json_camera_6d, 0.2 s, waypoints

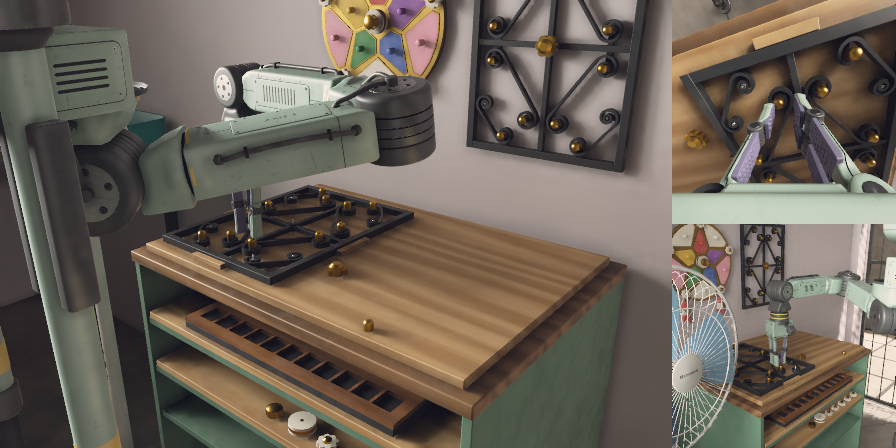R -150 1 1149, 2 93 36, -53 -29 79, 24. Base. Camera 477, -2 -93 -36
{"arm": {"position": [-0.150, 0.001, 1.149], "rotation": [-0.845, 0.209, -0.492, -0.534, -0.292, 0.793], "gripper": 0.024}, "base": [0.000, 0.000, 0.000]}

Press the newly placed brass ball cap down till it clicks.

{"arm": {"position": [-0.157, 0.003, 1.155], "rotation": [-0.845, 0.208, -0.492, -0.534, -0.292, 0.793], "gripper": 0.024}, "base": [0.000, 0.000, 0.000]}
